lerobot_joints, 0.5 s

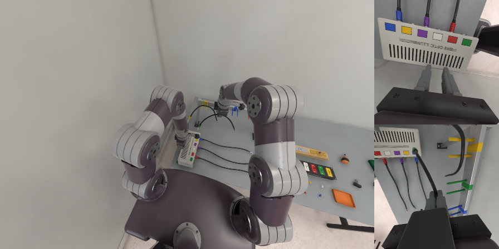R joints -22 35 5 91 -8 36 -73, 530 -23 1105, 24 0 -97, 96 18 23, 7. L joints -6 17 58 93 1 11 97, 356 158 919, 0 0 -100, -100 -3 0, 28. Torso joints 821. Base. Camera 11 22 1686, 55 17 -82, 30 -96 0
{"right_j1.pos": -21.6, "right_j2.pos": 34.8, "right_j3.pos": 5.5, "right_j4.pos": 90.6, "right_j5.pos": -8.0, "right_j6.pos": 36.5, "right_j7.pos": -72.7, "right_grip.pos": 8, "left_j1.pos": -6.0, "left_j2.pos": 17.4, "left_j3.pos": 58.1, "left_j4.pos": 93.4, "left_j5.pos": 0.7, "left_j6.pos": 10.8, "left_j7.pos": 96.8, "left_grip.pos": 30, "t1.pos": 821.1, "forward.pos": 0.0, "left.pos": 0.0, "turn_left.pos": 0.0}

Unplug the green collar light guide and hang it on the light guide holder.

{"right_j1.pos": -19.2, "right_j2.pos": 47.1, "right_j3.pos": 1.3, "right_j4.pos": 74.2, "right_j5.pos": -6.1, "right_j6.pos": 44.1, "right_j7.pos": -77.0, "right_grip.pos": 0, "left_j1.pos": -6.0, "left_j2.pos": 17.3, "left_j3.pos": 58.2, "left_j4.pos": 93.5, "left_j5.pos": 0.7, "left_j6.pos": 10.7, "left_j7.pos": 96.9, "left_grip.pos": 30, "t1.pos": 821.1, "forward.pos": 0.0, "left.pos": 0.0, "turn_left.pos": 0.0}
